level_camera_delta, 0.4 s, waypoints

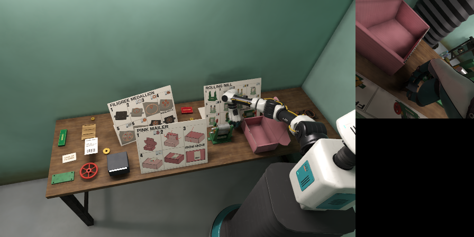R 440 1285 1005, 0 100 0, 30 0 -95, 20, tips 15 27 125, 24 61 126, 7 62 126, -10 40 66, -21 39 60. Base. Camera 1319, 3 77 63, 100 -3 0

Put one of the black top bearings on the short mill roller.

R500491501500500500483t501517495i499494498m499491497r500500495l502500496 B500500500
